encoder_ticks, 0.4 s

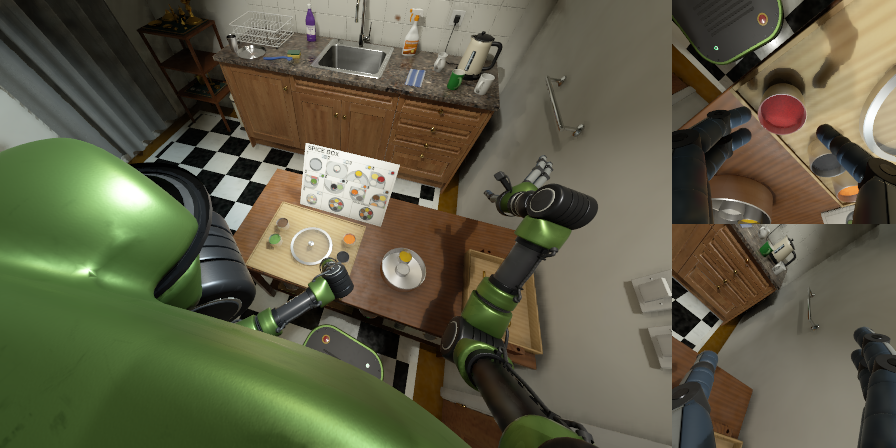R joints 0 23 115 16 -100 25, 718 -195 1251, 96 -3 -29, 24 -45 86, 126, tips 0 -75 146, 12 74 147, -12 74 147. L joints -28 -27 117 -40 -83 -87, 325 167 872, 12 -7 -99, 51 86 0, 62, tips 0 40 145, 12 -39 146, -12 -39 146. Torso joints 738. Base. Camera 92 33 1729, 45 25 -86, 49 -87 0
2048,2308,3353,2228,907,2335,126,0,-75,146,12,74,147,-12,74,147,1724,1742,3384,1594,1107,1057,62,0,40,145,12,-39,146,-12,-39,146,738,0,0,2048

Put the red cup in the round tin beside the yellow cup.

2048,2308,3353,2228,907,2335,126,0,-75,146,12,74,147,-12,74,147,1719,1748,3328,1588,1141,1094,63,0,41,145,12,-39,146,-12,-40,147,738,0,0,2048
